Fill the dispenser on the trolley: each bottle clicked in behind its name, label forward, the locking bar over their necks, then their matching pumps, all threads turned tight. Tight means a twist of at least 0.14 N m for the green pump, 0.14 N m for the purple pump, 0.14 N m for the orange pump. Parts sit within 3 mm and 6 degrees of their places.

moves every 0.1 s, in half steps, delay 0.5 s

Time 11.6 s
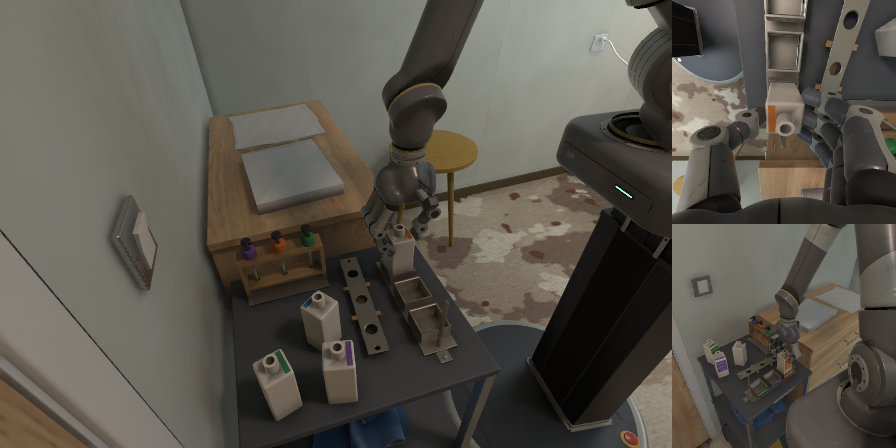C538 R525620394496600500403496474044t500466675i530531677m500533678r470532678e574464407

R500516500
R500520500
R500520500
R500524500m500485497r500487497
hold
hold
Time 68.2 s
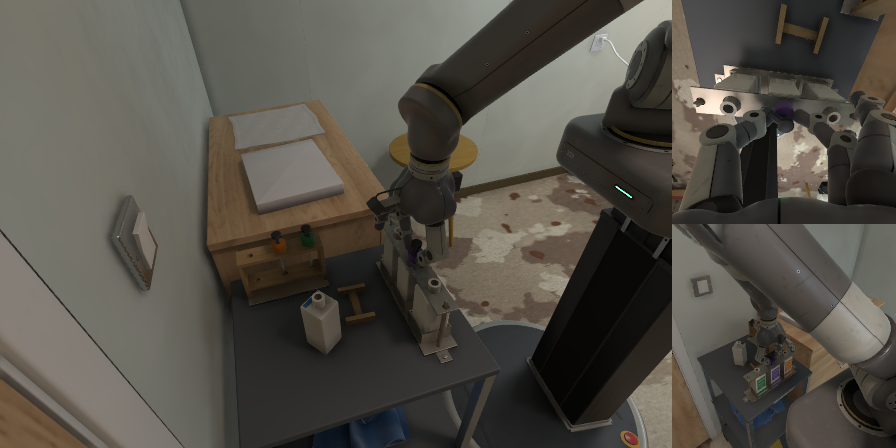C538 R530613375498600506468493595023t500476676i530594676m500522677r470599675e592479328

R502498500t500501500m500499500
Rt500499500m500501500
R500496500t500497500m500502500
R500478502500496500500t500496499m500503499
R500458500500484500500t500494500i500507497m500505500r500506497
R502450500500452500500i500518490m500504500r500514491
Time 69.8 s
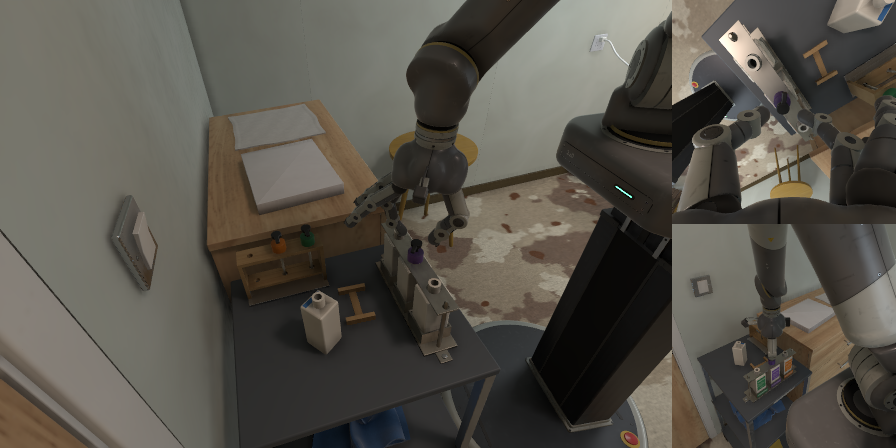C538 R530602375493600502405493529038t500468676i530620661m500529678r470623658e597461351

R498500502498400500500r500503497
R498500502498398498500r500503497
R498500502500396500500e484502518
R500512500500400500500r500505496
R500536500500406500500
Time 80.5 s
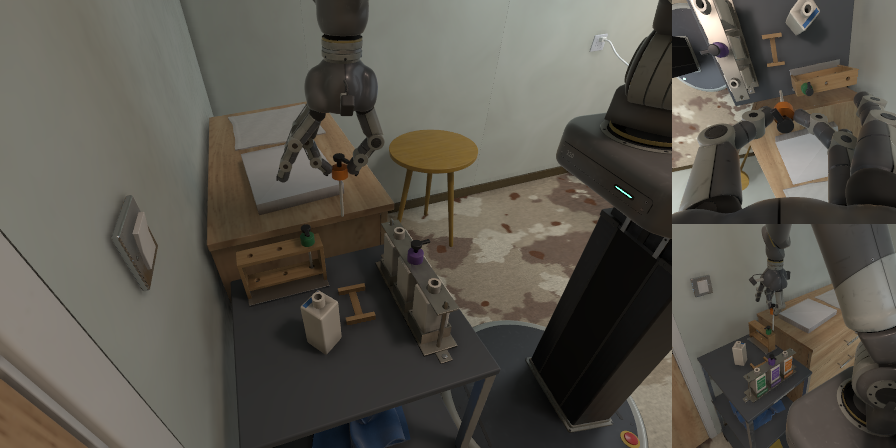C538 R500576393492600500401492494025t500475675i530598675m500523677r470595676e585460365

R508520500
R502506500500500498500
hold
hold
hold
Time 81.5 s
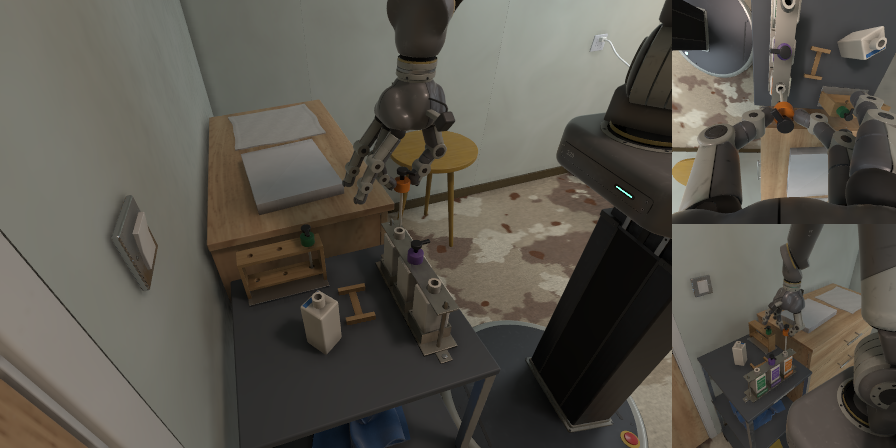C538 R525585394493600498405493469025t500475675i530595676m500523677r470595676e601451377

R500558500
R500558500
R500556500
R502544502
R502526502e480512496
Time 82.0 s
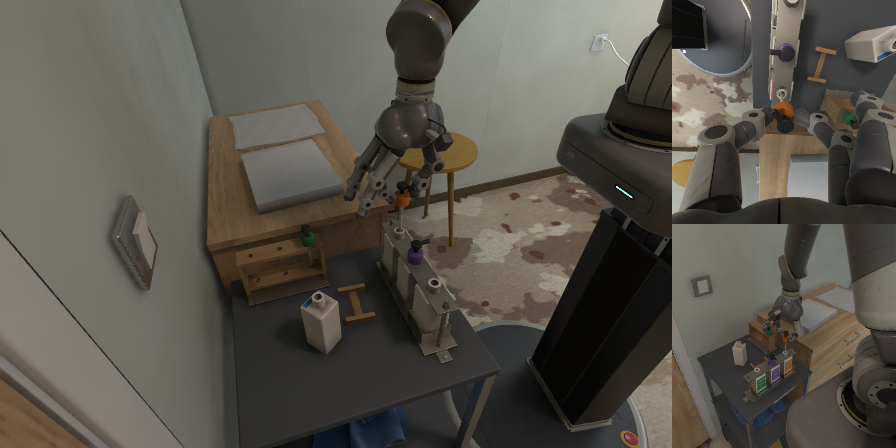C538 R525594394494600499405494468025t500475675i530595676m500523677r470595676e596453373

R502510500e492506496
Re498502500
R500500500
hold
hold
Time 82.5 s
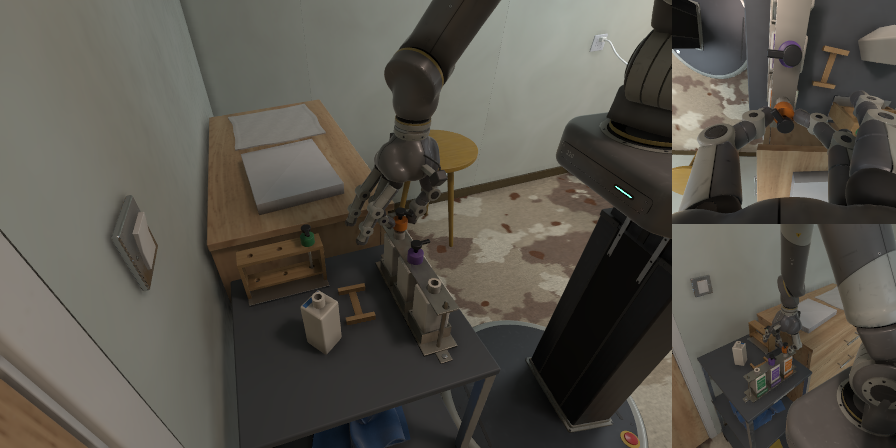C538 R525609394494600499405494468025t500475675i530595676m500523677r470595676e583460370

hold
R498502500t500510497i500501499m500484495r500501499
R498504500498500502500t500512496m500482493
R500504500498498502500i500500499m500481493
R500502502500492500500t500513496r500499500
R500502500500480500500i500499500
R500502500500468500500
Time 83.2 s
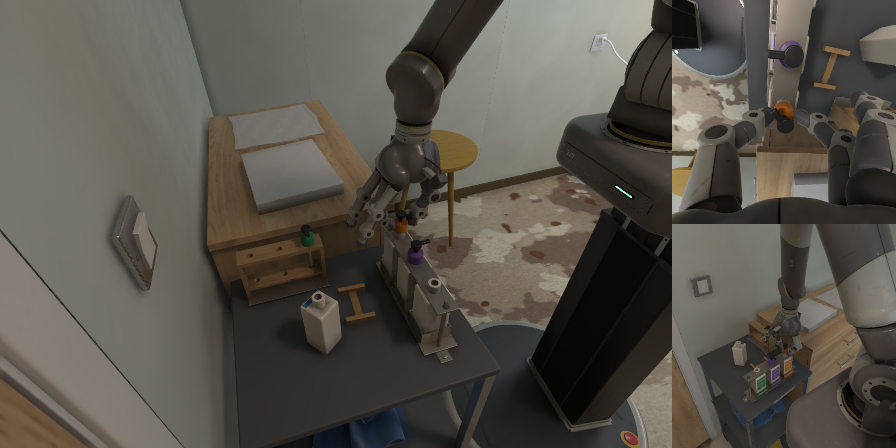C538 R525609394493600499406493468025t500475675i530595676m500523677r470595676e582460370

R500502502500456500500
R500502502500448500500
R500502502500446500500
R498500502500448500500
R498500502498450500500e494500518
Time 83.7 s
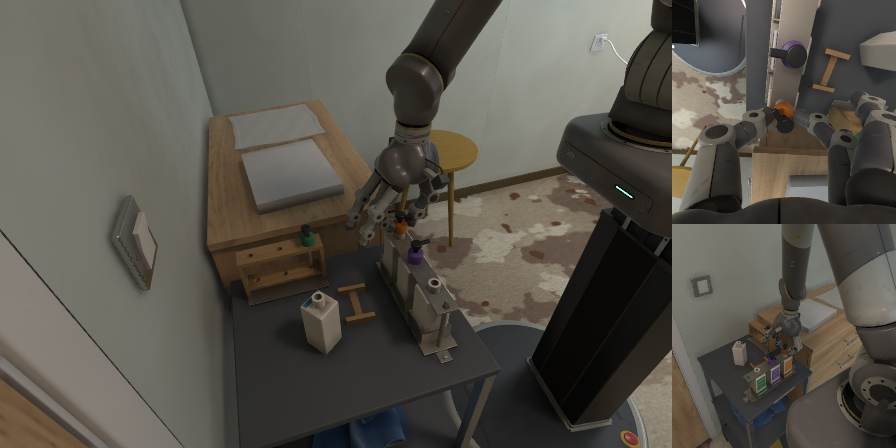C538 R525610394493600498408492461024t500476675i530594676m500522677r470594676e581460372

R500502500498452500500
R500502500500458500500
R500502500500468500500
R500504500500482500500
R500508500
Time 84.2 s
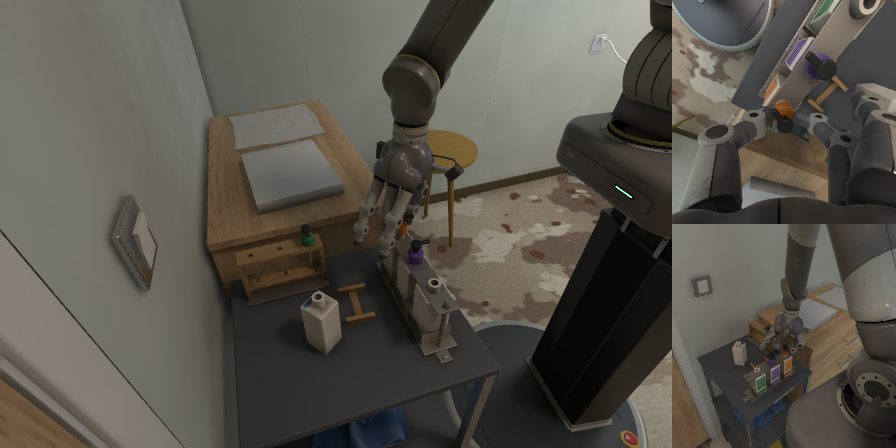C538 R525611394495600495436493423023t500476675i530594676m500522677r470594676e580460378

hold
hold
hold
R500502500500516500500
R500502500500536500500
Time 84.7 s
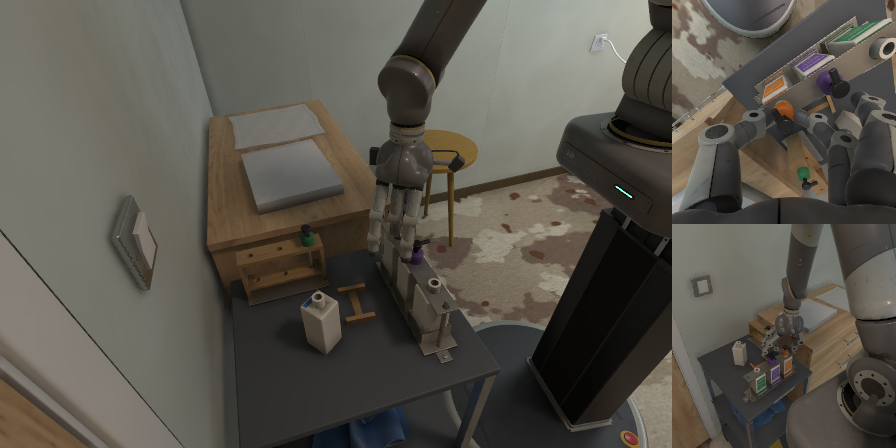C538 R525612394497600493466492406023t500476675i530594676m500522677r470594676e578460382

R500500500500564500500
R500502500500588500500
R500502498500598500500e505506450
R500502498500602500500
R500502498500604500500
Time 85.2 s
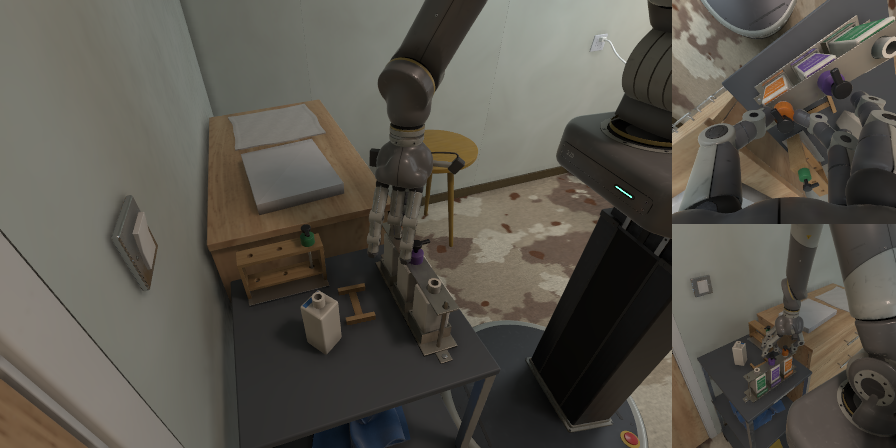C538 R525612394497600493462492408024t500476675i530594676m500522677r470594676e578460381

R500502498502604500500
R500502498502604500500e502524424
R500502498500604500500
R500502500500604500500
R498502500500604500500e500548416
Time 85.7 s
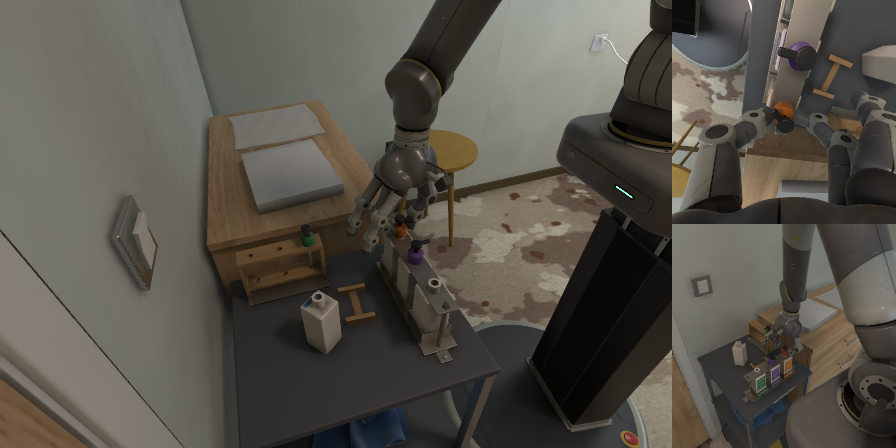C538 R525612394493600497407492464023t500476675i530594676m500522677r470594676e579462371

R498502500502602500500
R498502500502602500500
R498502500500602500500
R498502502500596500500
R500502502500572500500
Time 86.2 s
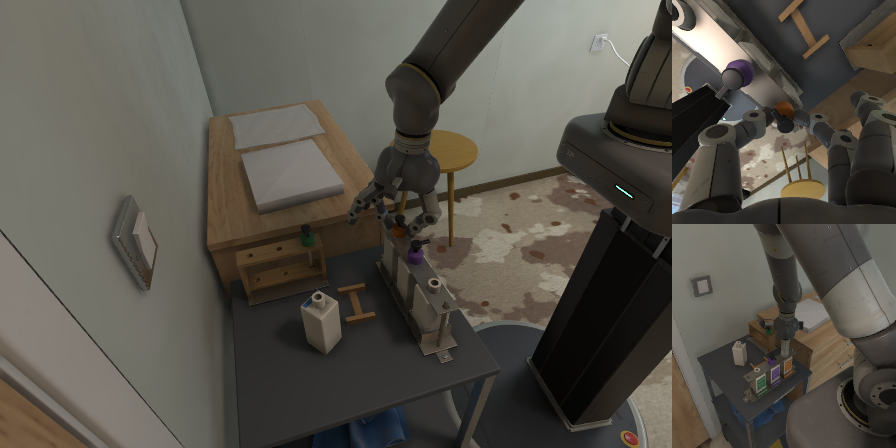C538 R525612394494600505419493559023t500476675i530594676m500522677r470594676e580468352

R500502500500544500500
R500502500500522500500
hold
hold
R500500500t500509497m500486495
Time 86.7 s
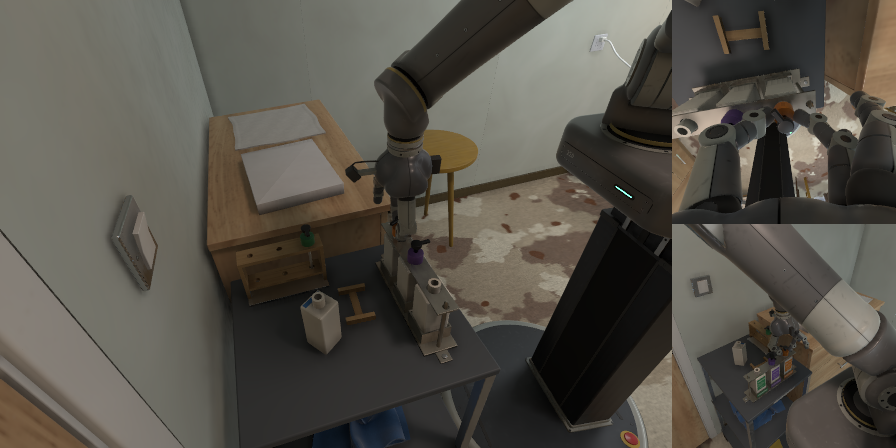C538 R524613394501600508503492600023t500476675i530594676m500522677r470594676e579483332

Rt500503499m500495499
R500500500t500499500m500501500
R500496500500498500500t500498500m500502500
R500482502500492500500t500497500m500503500
R500468502500482500500t500496500m500503500e518478508
R502460500500452500500t500495500i500510495m500503500r500510495
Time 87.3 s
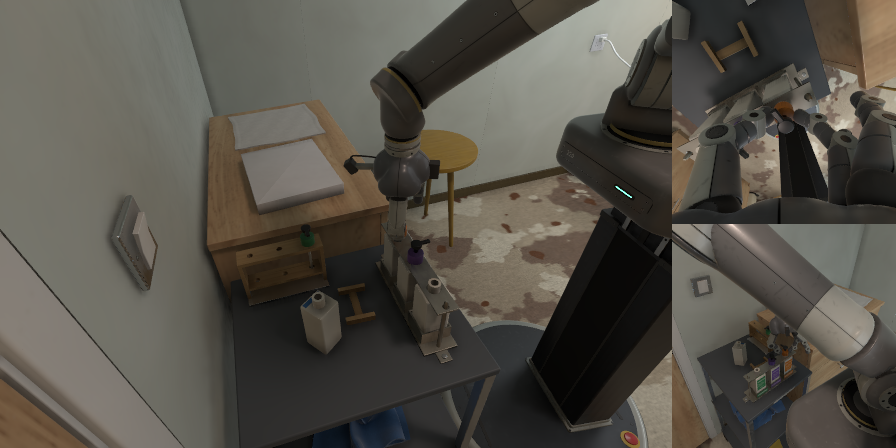C538 R524613393502600507524492597024t500476675i530594676m500523677r470594676e578487330

R502460500500422500500i500516492m500503500r500520489
R502470502500406500500i500521488
R502482502500400498500i500515490r500519488
R500490500500398498500t500499500i500512491r500513491
R500494500500396500500i500509493r500509493e510452576
R502498502500398500500i500506496r500504496
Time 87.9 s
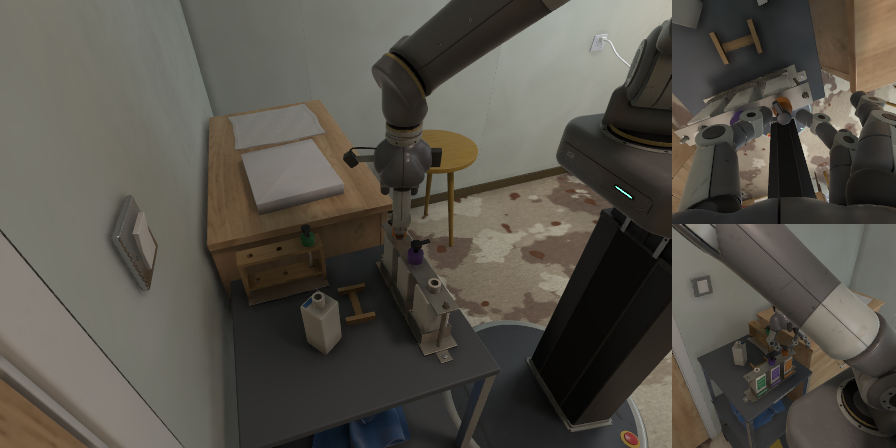C538 R524607393501600508505492600033t500471676i530596675m500527678r470596675e582481332

R500498502500398500500i500504497
R500500502498398500500i500502498r500504497
R500500502498398500500
R500500502500398500500r500504496e497490550
R500504500500398500500r500501499
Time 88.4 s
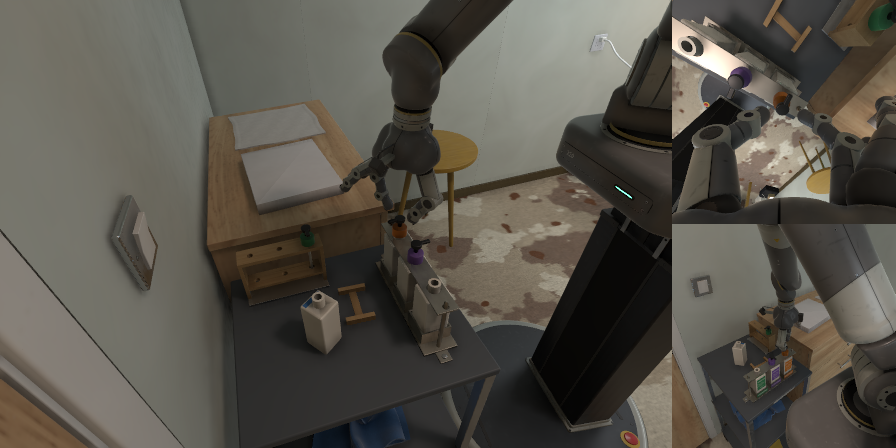C538 R525602394494600505421493561037t500469676i530620660m500529678r470623659e588464352

R500510500500400500500i500501500
R500514502500404500500m500501500
R500526502500410500500
R498540502500420498500t500503500m500497500
R498542500498448498500t500511500m500489500e458520511
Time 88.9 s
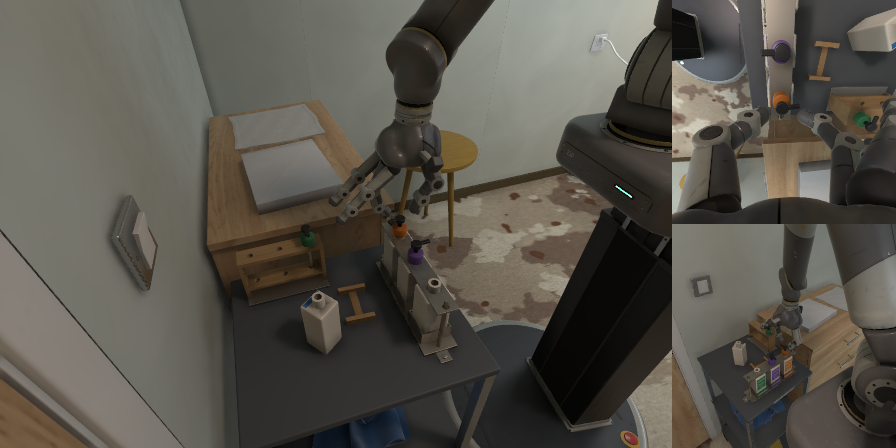C538 R524602394493600498406492468037t500468676i530624657m500529678r470625657e588457371

R500536500498476500500t500502499i500499501m500496499r500499501
R502520500t500501500i500499500m500499500r500501500
Rt500501500m500498500
Rt500507499i500498502m500489498r500497502
Rt500512497i500497503m500482494r500493506
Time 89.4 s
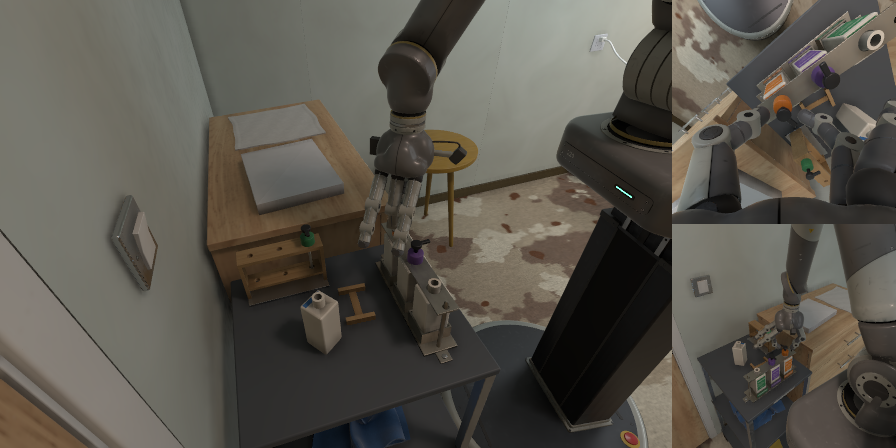C538 R525608394498600494466493406037t500469676i530625657m500529678r470625657e581459380

Rt500514495i500494504m500479492r500491507
Ri500492506r500493506
R500500500500502500500t500513496i500492506r500495504
R500500500500514500500i500492505r500497502
R500500500500532500500i500492505
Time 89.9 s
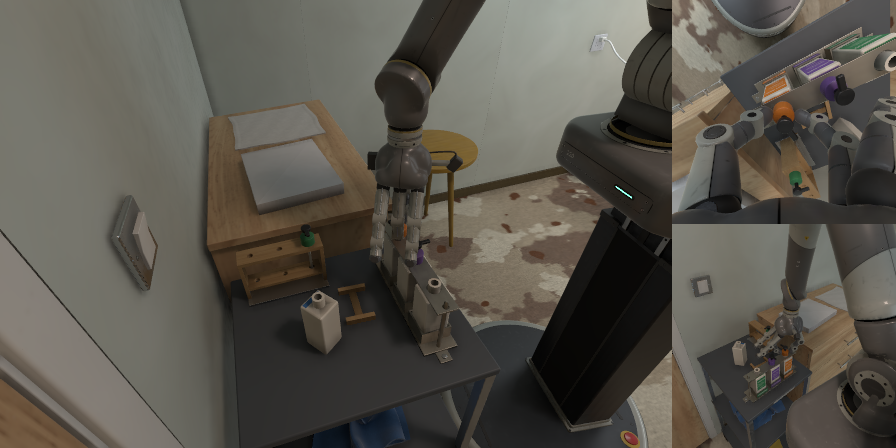C538 R525613394498600493476493403026t500474675i530620661m500523678r470623658e577461381

R500500500500562500500i500493504r500498501
R500500500500588500500i500492504
R502500500500602500500e507504452
R500500500500606500500i500494503r500503498
R500500500502606500500i500494503
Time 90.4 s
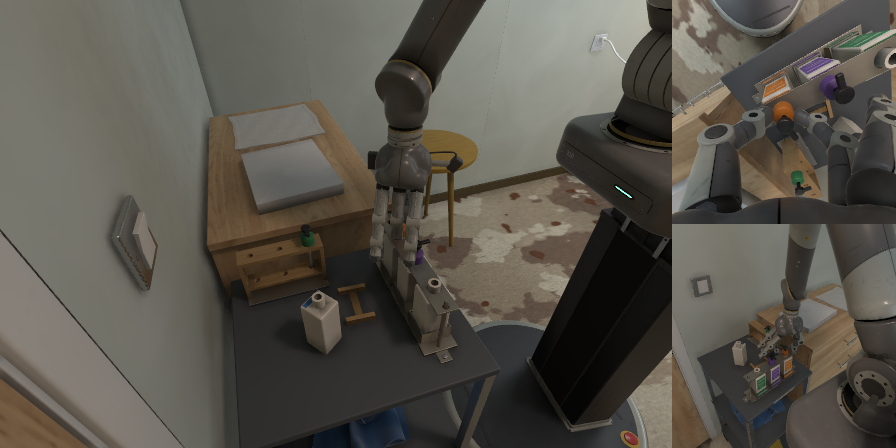C538 R525613394498600493471493404024t500475675i530611668m500522678r470611668e577461380

R500500500502606500500
R500500498500606500500
R500500500500608500500e504530424
R500500500500606500500
R500500498502606500500
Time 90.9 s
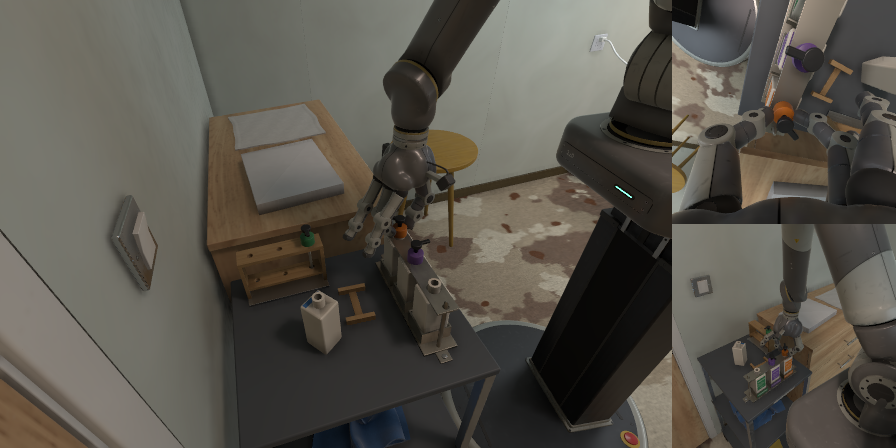C538 R525613394494600496411493455024t500475675i530600674m500522678r470604673e578462371

R500502500500606500500e500552416
R500500500500606500500
R498500500502604500500
R498502500502600500500
R500500500500578500500
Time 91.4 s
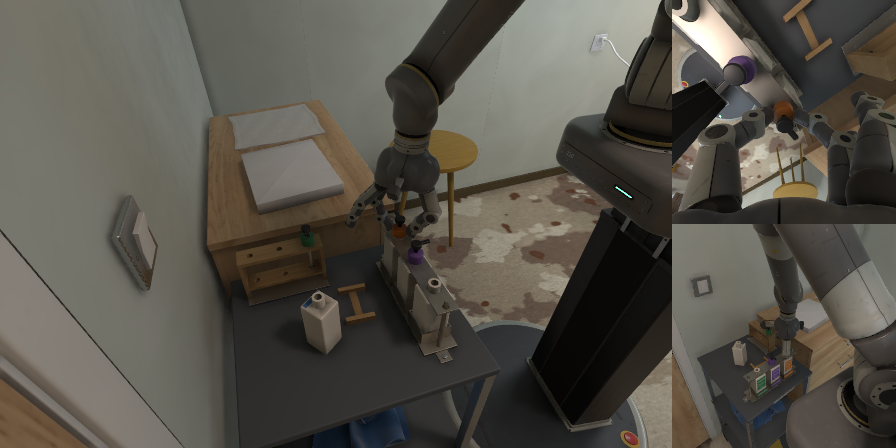C538 R525613394494600504416493553024t500475675i530595676m500522678r470605672e579469351

R500500500500550500500
R500500502500524500500
hold
hold
R500500500500500500500
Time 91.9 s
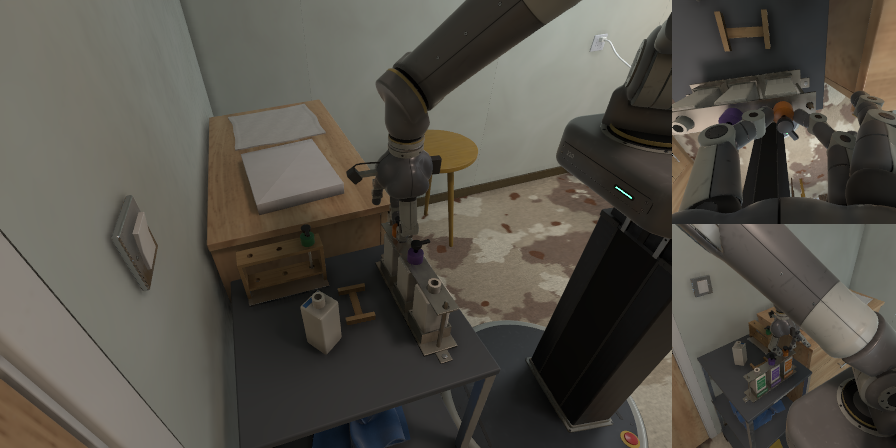C538 R525613394500600507500493600024t500475675i530595676m500522678r470605672e579485331

hold
Rt500507498m500489497r500502499
R500498500t500501500m500499500r500501500
Rt500499500m500501500
Rt500497500m500502500
R500490502500498500500t500496499m500503499
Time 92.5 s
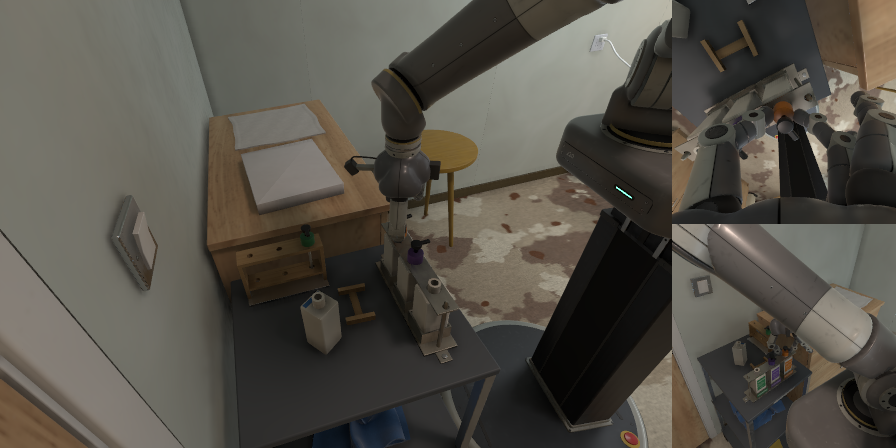C538 R525613394502600507523493597024t500475675i530595676m500522678r470605672e578488328

R500472502500496500500t500495500i500507497m500505500r500505497
R502450500500480500500i500517491r500508495
R502430498500450500500i500522486r500514490e547438527
R502430500500422500500i500519487r500509493
R500450502500404500500i500512491
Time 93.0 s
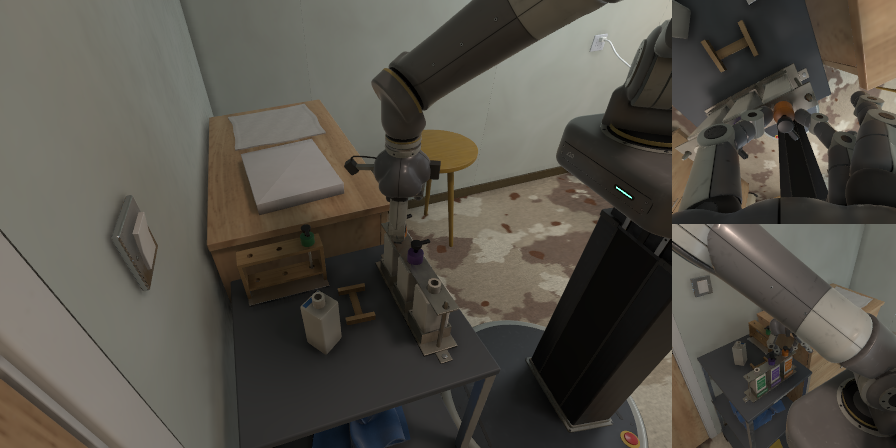C538 R525613394502600507523493597029t500473676i530595676m500525678r470604673e578488328

R500470502500396498500i500508493r500507494
R500484500500394498500r500508493
R500492500500394500500i500503497r500507494
R500498500500396500500e510462578
R500500502500396500500
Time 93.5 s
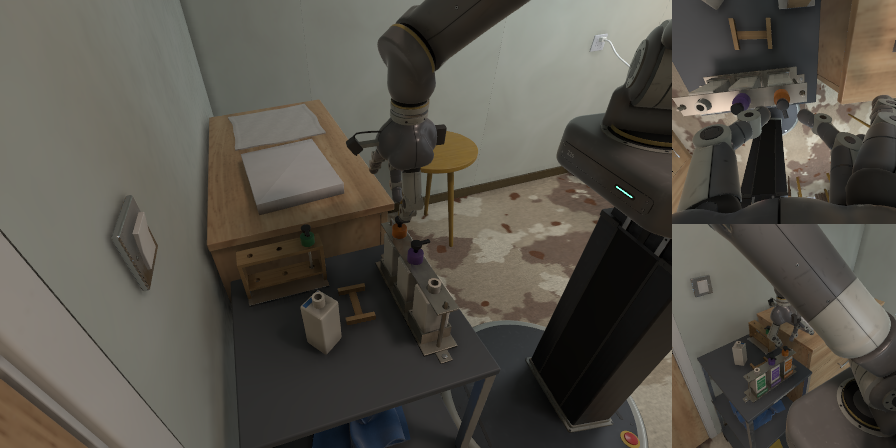C538 R525598394498600507479493597037t500469676i530618662m500529678r470616665e588475335

R500500502500396500500
R500500502500396500500e497484556
R500504502500400500500
R500510500500404500500
R498520500500408500500
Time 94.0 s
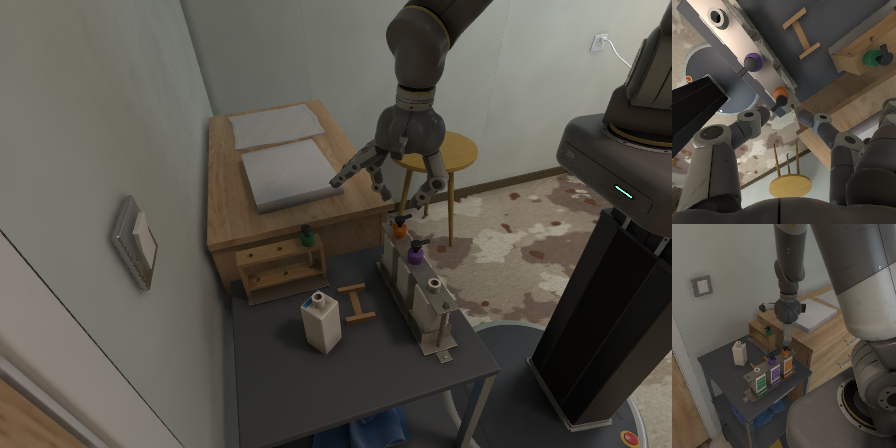C538 R525595394493600502406493533037t500469676i530624657m500529678r470624658e594459358

R500532502500410500500
R500552500500420500500
R500570500498432500500t500503500m500496500e436530509
R500566500498458500500t500511500m500489500
R500546500500484500500t500503499i500499501m500495498r500499501
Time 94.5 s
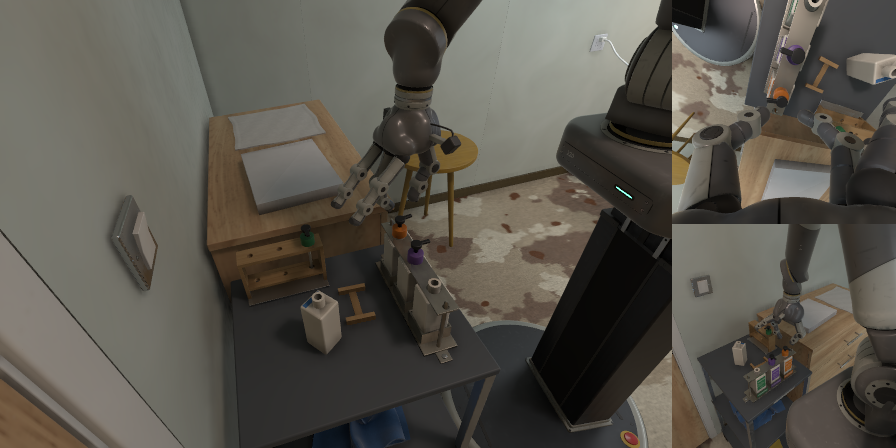C538 R525596394494600496420493441037t500469676i530624657m500529678r470624657e593455373

R502522502t500502500i500501500m500498500r500501499
R502506500t500502499m500497499
Rt500507498i500496503m500489497r500497503
Rt500512497i500493506m500481494r500493506
Rt500514495i500491507m500479492
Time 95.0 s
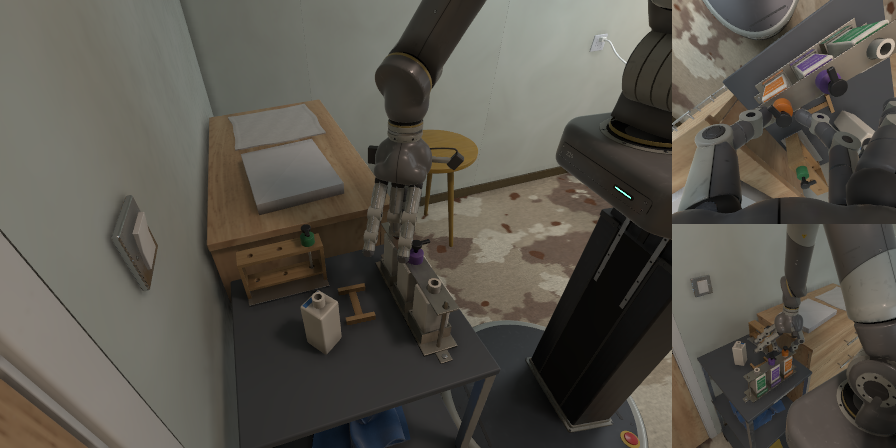C538 R524612394498600493467493406027t500473676i530624657m500523678r470624657e579461377

Rt500514496i500493505r500492506
Ri500495504r500492506
R500500500500514500500i500498501r500492506
R500500500500534500500r500492505
R500500500500562500500i500501499r500492505
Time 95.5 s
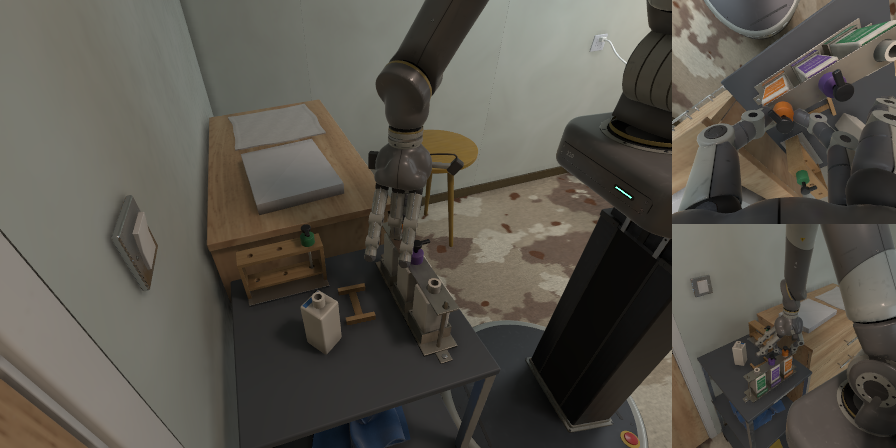C538 R525613394498600493468493406024t500475675i530617664m500522677r470620661e577462377

R500502500500588500500r500492505
R500502500500602500500i500504497r500492505e505508450
R500502498500606500500
R500502498500608500500
R500502500500608500500e506522430
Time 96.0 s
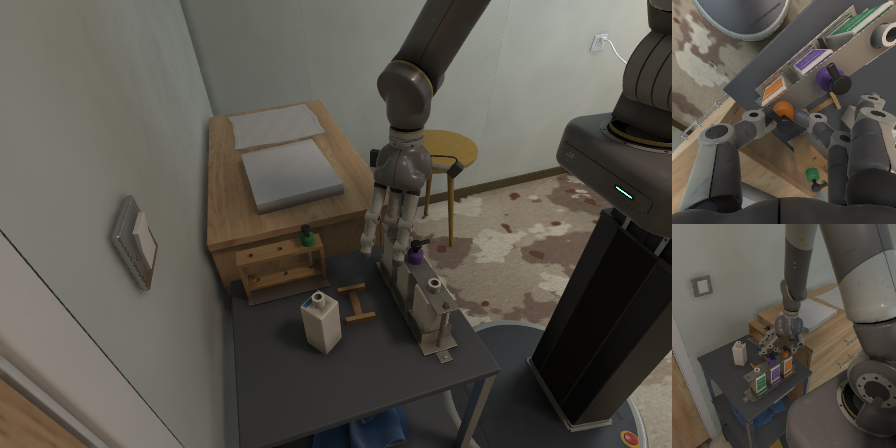C538 R525613394497600494451493413023t500475676i530605672m500522677r470609669e577462376

R500502500502608500500
R500502498502606500500
R500502500500606500500
R498502500500608500500e500554416
R498502500502608500500
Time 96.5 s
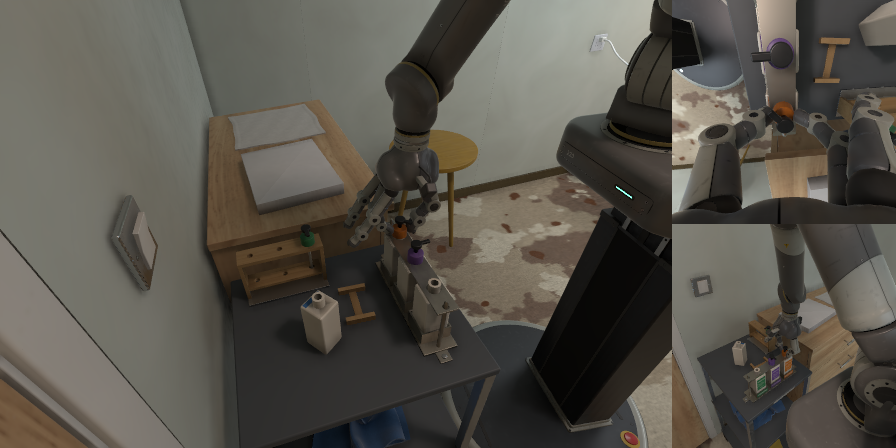C538 R525613394493600499400493494023t500475676i530602674m500522677r470600675e578464364

R498502500502606500500
R500502500500604500500
R498502502500600500500e493566442
R498502500500578500500
R500502500500552500500
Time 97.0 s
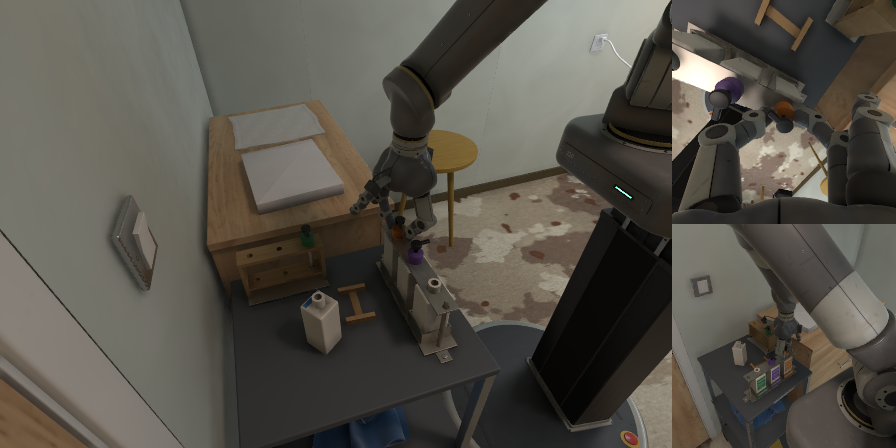C538 R525613394496600506444493583023t500475676i530602674m500522677r470600675e579475342

R500502502500526500500
hold
hold
R500500500t500510496i500506497m500483494
R500498500t500504499i500502499m500493498
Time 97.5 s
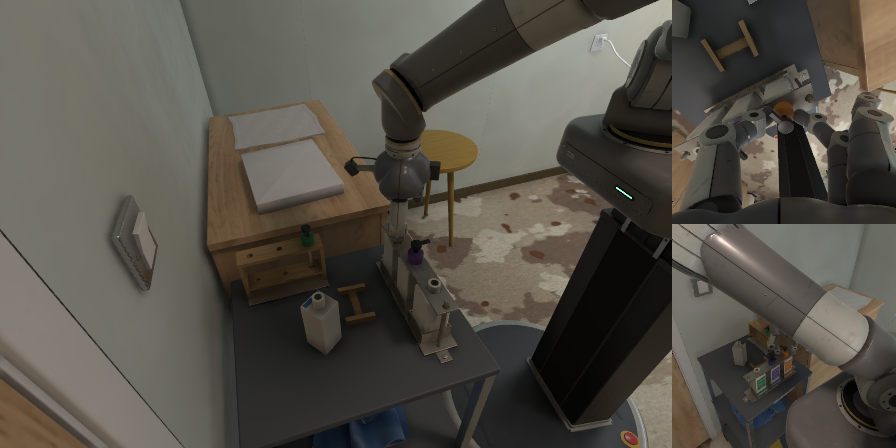C538 R524613394502600507527493596023t500476676i530602674m500522678r470600675e578492326

Rt500499500i500499500m500501500
R500496500t500498500m500502500
R500480502500496500500t500497500m500503500
R500462502500486500500t500496500m500503500
R502452500500458500500t500495500i500511493m500505500r500511493
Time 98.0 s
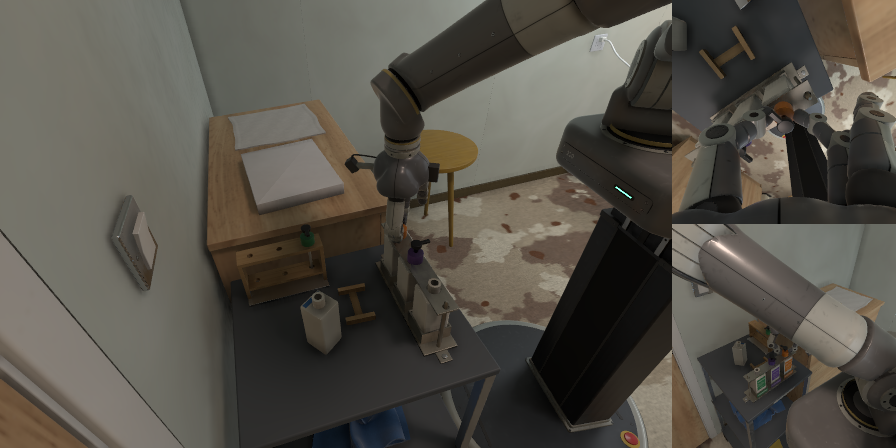C538 R524613394502600507533493594024t500475676i530604673m500522678r470600675e578493325

R502454500500426500500i500515490r500518488
R500470500500406500500i500516489r500519487
R500488502500398498500i500513490r500514489
R500498500500394498500i500509493r500509493e510440568
R500500500500394500500i500506495
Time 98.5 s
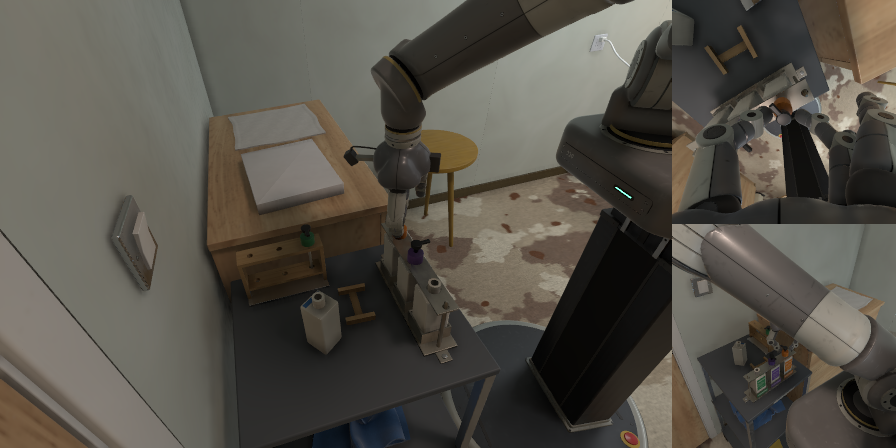C538 R524608394501600507525493597031t500471676i530602674m500526678r470600675e580490326

R502500500500394500500r500503497
R502500502500394500500r500501499
R500498502500394500500i500501499r500501499e504464576
R500498502500394500500r500504496
R500500500500394500500
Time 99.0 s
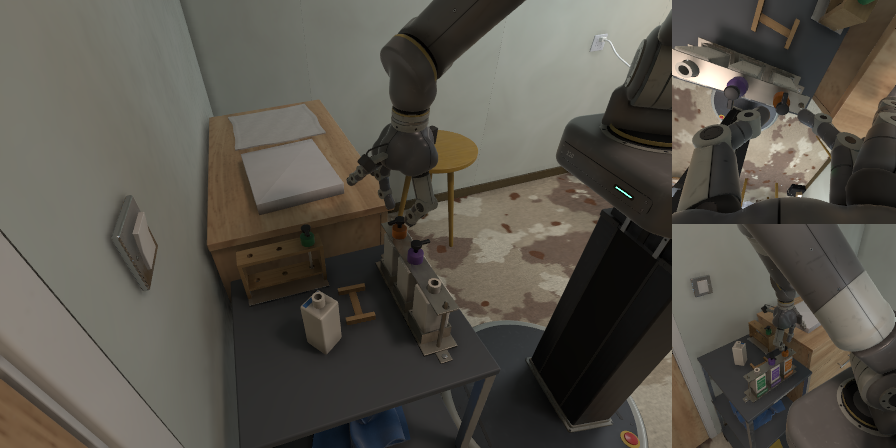C538 R524602394496600505437493577038t500468676i530623659m500529678r470623659e586471341

R500500502498394500500r500503497e495486556
R500500502498394500500i500502498r500504496
R500506500500398500500r500504496
R498526500500408500500
R498548500500422500500t500504500i500502498m500496500r500503497
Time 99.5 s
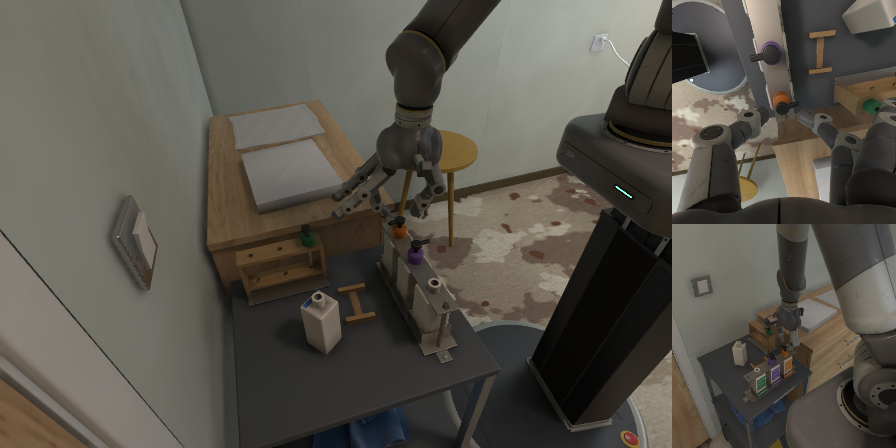C538 R525602394493600499401493486038t500468676i530623658m500529678r470622659e587460363

R500552500500452500500t500511500m500489500
R500540502500482500500t500504499i500501499m500495499r500502498
R502520500t500502500i500502498m500498500r500503497
Rt500502499m500497499
Rt500508498i500500499m500488497r500501499
